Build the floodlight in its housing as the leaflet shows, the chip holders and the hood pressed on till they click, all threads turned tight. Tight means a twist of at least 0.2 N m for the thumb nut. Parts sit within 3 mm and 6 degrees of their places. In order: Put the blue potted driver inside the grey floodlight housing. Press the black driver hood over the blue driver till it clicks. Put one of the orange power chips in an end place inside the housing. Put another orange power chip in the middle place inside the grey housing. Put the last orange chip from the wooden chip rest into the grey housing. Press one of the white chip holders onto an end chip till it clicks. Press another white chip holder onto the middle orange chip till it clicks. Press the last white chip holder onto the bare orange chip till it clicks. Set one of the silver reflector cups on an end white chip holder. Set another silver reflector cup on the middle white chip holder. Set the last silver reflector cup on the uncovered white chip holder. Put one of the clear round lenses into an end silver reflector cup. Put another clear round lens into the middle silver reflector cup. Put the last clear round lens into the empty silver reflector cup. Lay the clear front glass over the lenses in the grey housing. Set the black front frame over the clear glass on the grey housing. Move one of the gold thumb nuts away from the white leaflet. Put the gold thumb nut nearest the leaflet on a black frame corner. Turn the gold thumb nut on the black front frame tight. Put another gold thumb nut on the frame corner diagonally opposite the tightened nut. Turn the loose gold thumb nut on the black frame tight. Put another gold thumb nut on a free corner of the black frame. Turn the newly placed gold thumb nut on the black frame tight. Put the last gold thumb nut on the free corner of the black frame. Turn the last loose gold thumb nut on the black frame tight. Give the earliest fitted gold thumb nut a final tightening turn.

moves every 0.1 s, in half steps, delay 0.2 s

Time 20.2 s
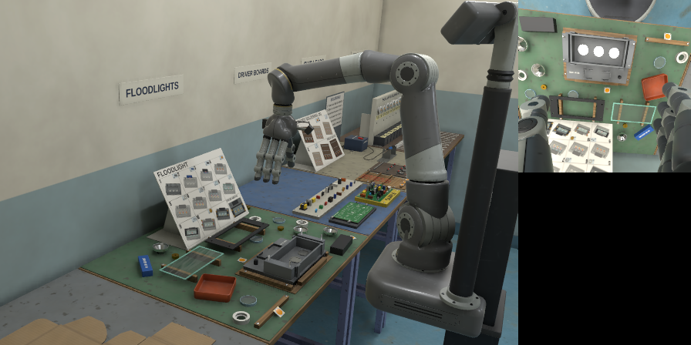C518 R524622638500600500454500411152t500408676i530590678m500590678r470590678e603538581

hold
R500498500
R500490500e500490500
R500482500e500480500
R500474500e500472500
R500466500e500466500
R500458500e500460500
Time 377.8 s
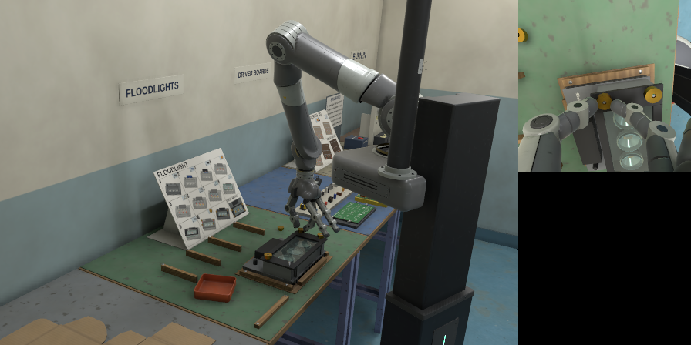C518 R548681667501600500580500440017t500478676i530625657m500519678r470625657e524524628

R501500502498400501500
R501500502497400499500
R501500502500402500500
R500500500500402500500
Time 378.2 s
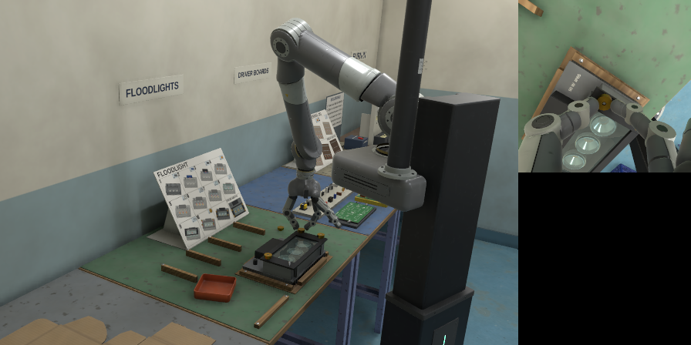C518 R548681667501600500599499511016t500479676i530625657m500519678r470625657e527522632

R500500500500400500500t500504500m500496500
R498500501498398501500t500505500
R499502503497398499500m500496500
R501504502500394500500t500505500m500496500
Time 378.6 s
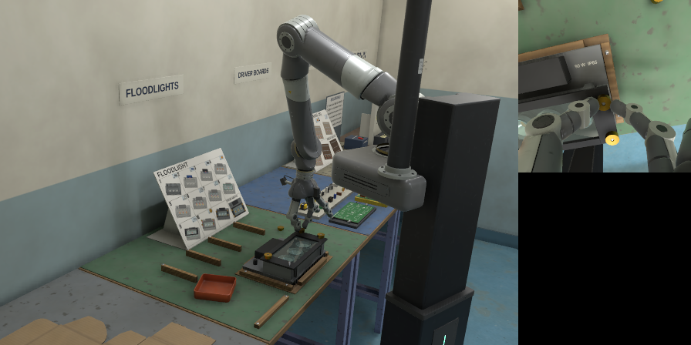C518 R548681668501600500564499577014t500481676i530625657m500517678r470625657e532520636

R500502500500396500500t500505500m500499500
R501502502500432500500t500505500m500501500
Rt500506500m500501500
Rt500506500
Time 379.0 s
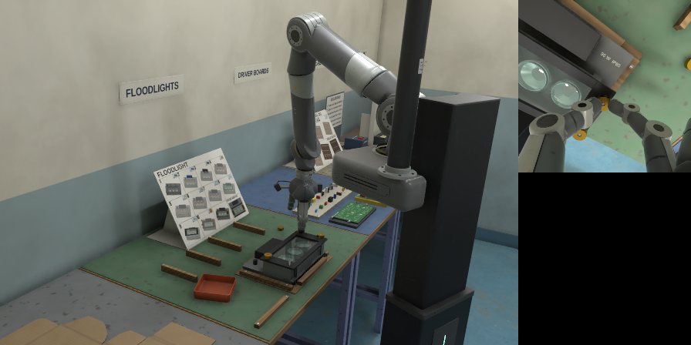C518 R547681668500600500493500600008t500484676i530625657m500515678r470625657e539517643

R502504504500506500500t500507499
R502506505500540500500t500513494i500498501m500481492r500497503
R502506505502580499500t500526486i500495504m500462480r500493506
R502506504502600499500t500535478i500492507m500450466r500493506
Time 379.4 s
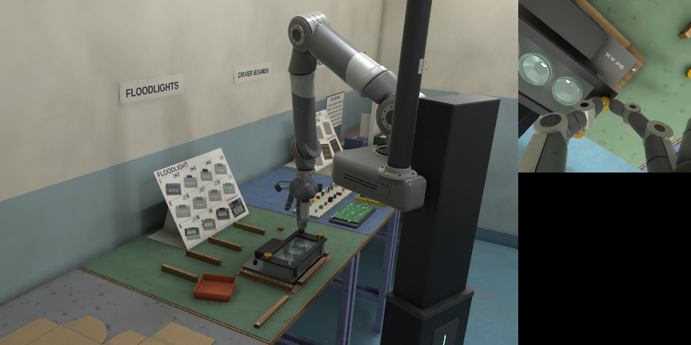C518 R547681667500600499493501600007t500486677i530625657m500516678r470625657e540516644

R501506502502604499500t500533479i500492506r500492506
R503506501502604499500i500492506r500492506
R502506499502604499500i500492506r500492506e465522470
R502506499500604500500i500492505r500492505
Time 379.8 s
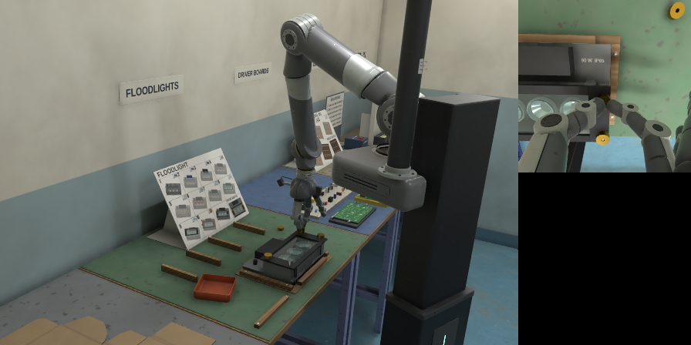C518 R548681667500600500561500579001t500489676i530616664m500513677r470617663e535518639

R502506499500604500500i500492505r500492505
R499506498499604498500i500492505r500492505
R499506498501604497500i500492505r500492505
R498506496502602499500i500492504r500492505
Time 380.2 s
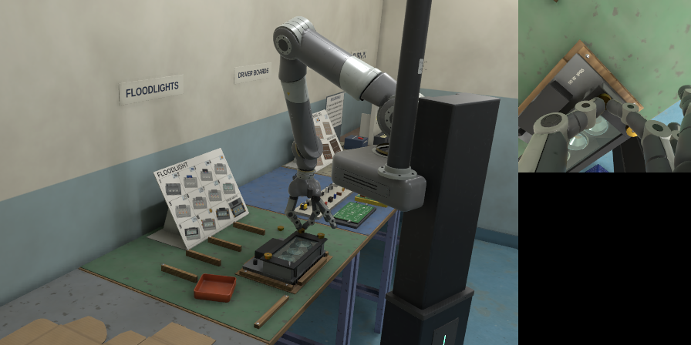C518 R548681667500600500599500514001t500489676i530607670m500513677r470607670e529521634

R498506496500596500500
R499506498500566500500
R497506499500528500500i500496502
R497506499500508500500
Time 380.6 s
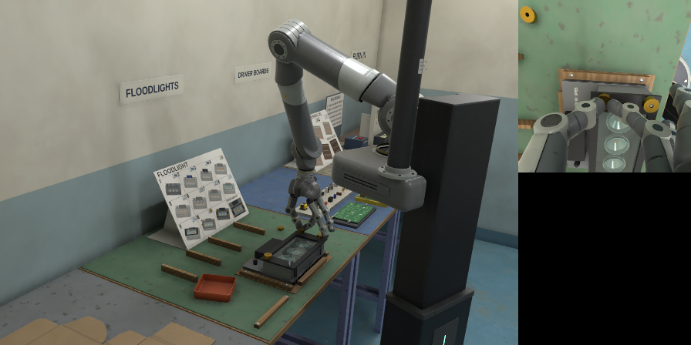C518 R548681667501600500584499446001t500489676i530598675m500513677r470599675e526523630

hold
R497506499500506500500
R497506497500536500500e481518482
R497506497500576500500
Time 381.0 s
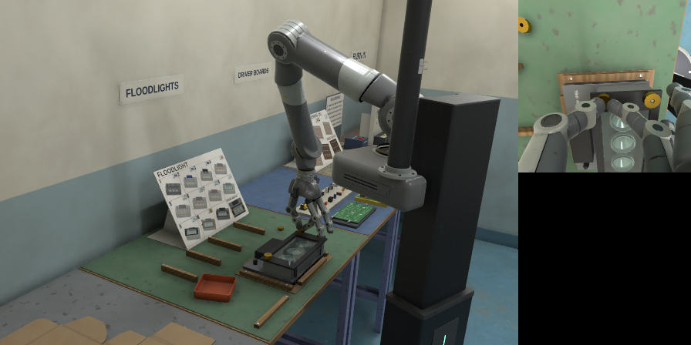C518 R548681667501600500581499441001t500489676i530595676m500513677r470598675e525523629

R497506497500578500500
R497506497501544502500
hold
R497506499500506500500
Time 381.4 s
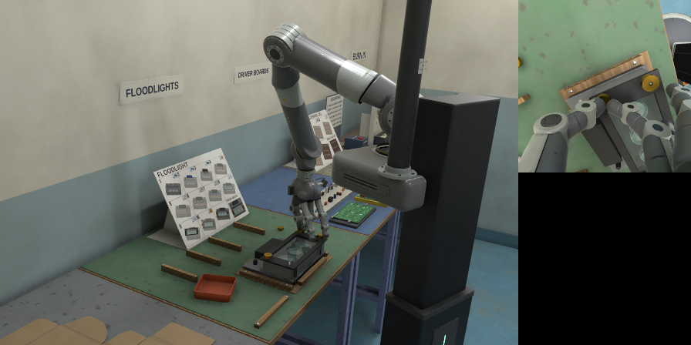C518 R548681667501600500550499413001t500489676i530595677m500513677r470598675e522526626

hold
hold
R495506498500546500500e482518480
R495506498500586500500
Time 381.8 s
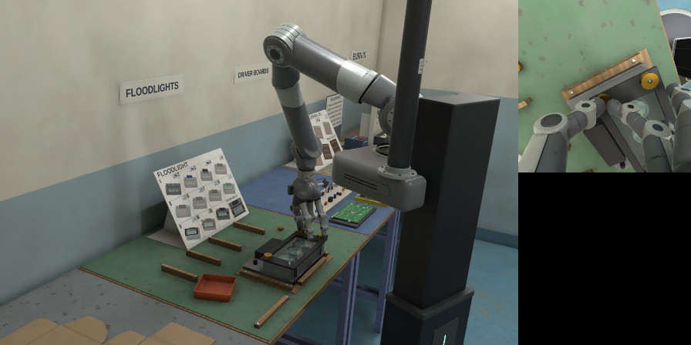C518 R548681667501600500548500412001t500489676i530595677m500513677r470598675e522526626

R495506498502576499500
R496506500500538500500
R497506499501514502500
hold
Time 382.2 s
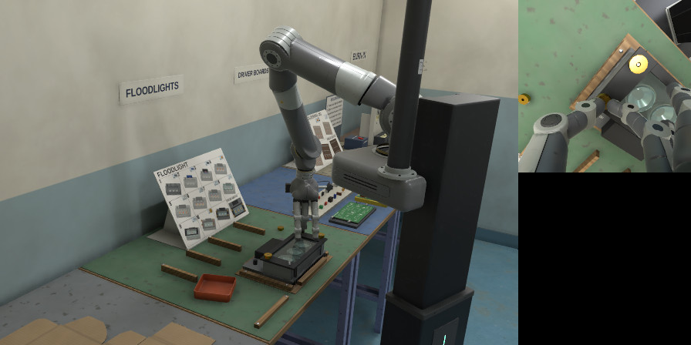C518 R548681667501600500508500400001t500488676i530595677m500513678r470598675e520528623

hold
hold
Rt500529482i500504498m500456471r500503498
Rt500514492i500515491m500475487r500513492
Rt500496499i500523486m500498498r500523484
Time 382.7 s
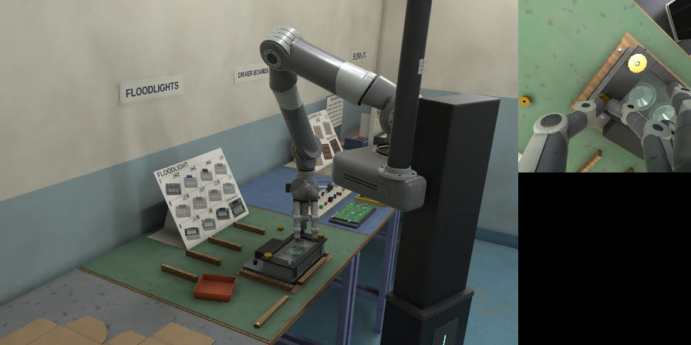C518 R548681667501600500507500400001t500488676i530595677m500513678r470598675e520528623

Rt500491500i500518489m500505500
Rt500490501i500515489m500507501r500515488
Rt500489502i500511491m500508502r500508493
Rt500489502m500505501
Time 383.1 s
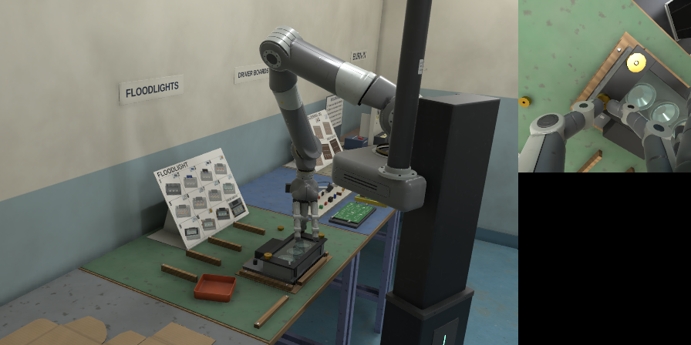C518 R548682666501600500505500400004t500486674i530615665m500514676r470619662e520528623

Rt500489502i500505496m500501500
R498494501t500492502m500499500
R498480501t500496501m500502500
R497474512500496500500t500494500m500508500
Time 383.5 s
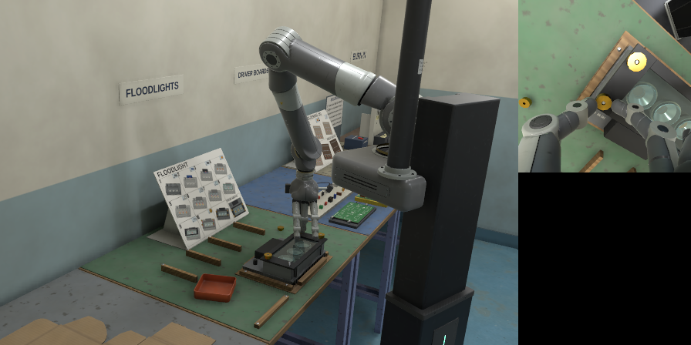C518 R547682667501600500504500400021t500476676i530625657m500520678r470624657e520528623

R492478530499488498500
R481486556500478500500
R475494577500470500500m500503500
R471502592500462500500
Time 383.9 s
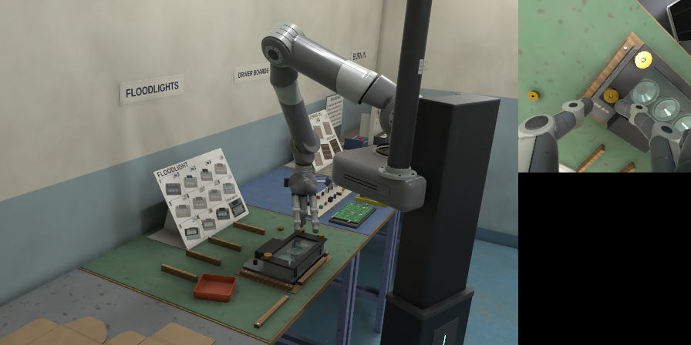C518 R546677671501600500511500401032t500471676i530625657m500526678r470624657e521525622

R467512602500454500500
R466524605500452500500
R467534602500452500500
R471540587501456502500
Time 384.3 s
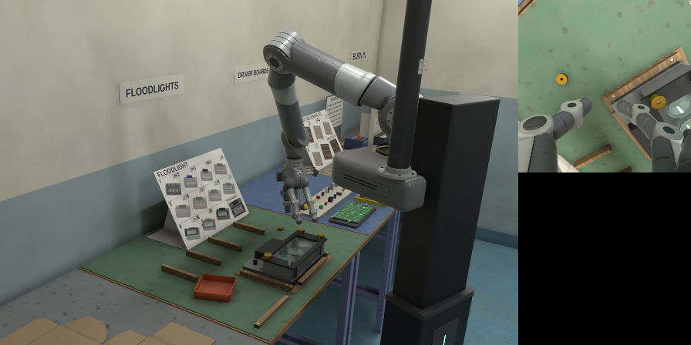C518 R539678692501600500541499409035t500469676i530625657m500528678r470624657e522531630

R476542570501462502500
R484536549501470502500
R489526529501478502500
R494516516503488501500
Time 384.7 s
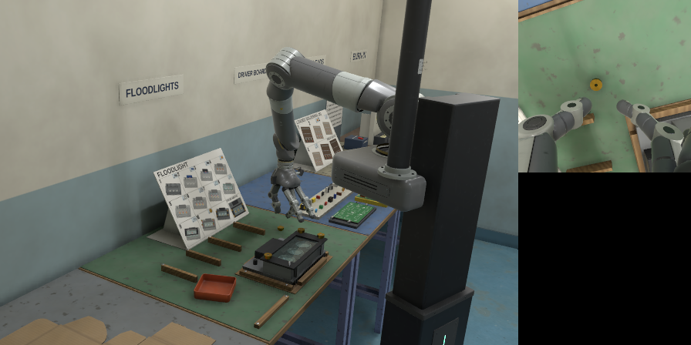C518 R533687710501600499568498426035t500469676i530625657m500528678r470624657e525544642

hold
hold
R500500500
R500514500501500502500
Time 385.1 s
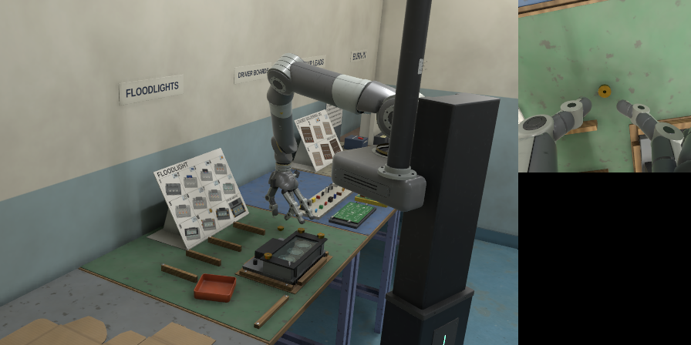C518 R532690713501600500573499432035t500469676i530625657m500528678r470624657e527548646

R500528500
R502538499
R502540499499500503500
R500536500
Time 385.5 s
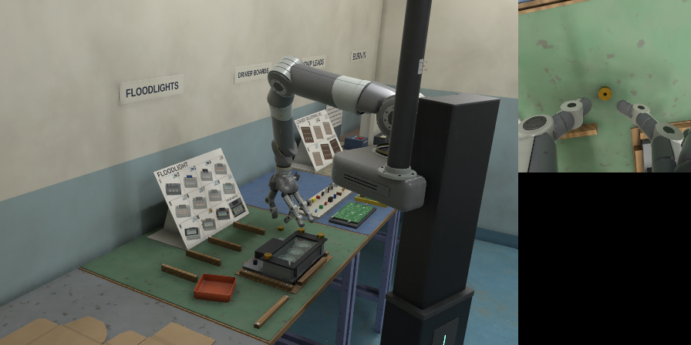C518 R532694713500600500573500432035t500469676i530625657m500528678r470624657e527550647

R501528502
R500520500
R500514500
hold
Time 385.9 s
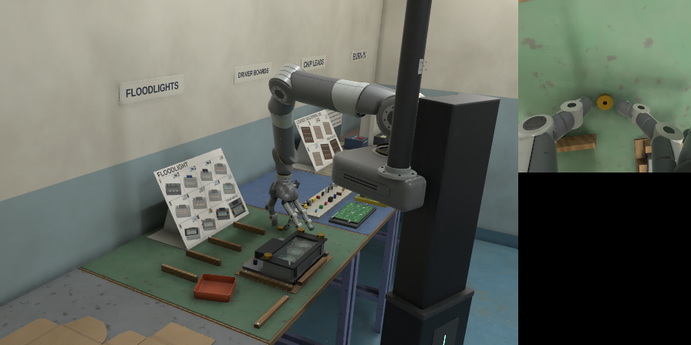C518 R532701713499600500573500432035t500469676i530625657m500528678r470624657e528556649

hold
Rt500505500m500496500
Rm500495500
Rt500505500
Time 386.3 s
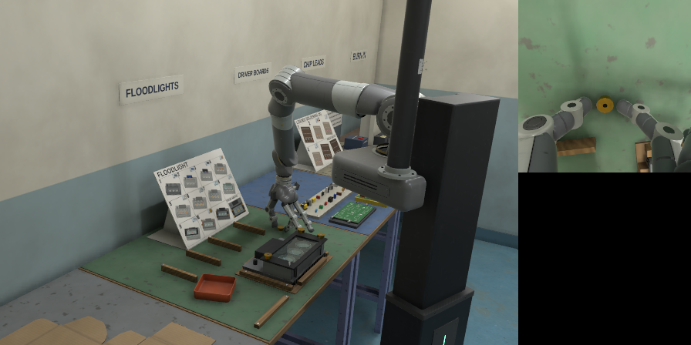C518 R532703713499600500573500432035t500469676i530625657m500528678r470624657e528558650

Rt500505500m500495500
Rt500505500m500495500
Rt500505500m500495500
Rt500505500m500499500
